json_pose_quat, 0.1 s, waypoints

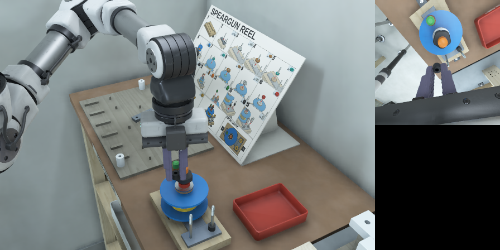R 498 -219 1024, -5 -9 -99, 85 -53 0, 14. Base. Camera 191 -638 1503, 51 64 -58, 78 -62 0
{"arm": {"position": [0.498, -0.219, 1.024], "rotation": [0.027, 0.873, 0.485, -0.046], "gripper": 0.014}, "base": [0.000, 0.000, 0.000]}

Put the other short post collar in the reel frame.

{"arm": {"position": [0.496, -0.258, 0.984], "rotation": [0.031, 0.873, 0.485, -0.047], "gripper": 0.000}}
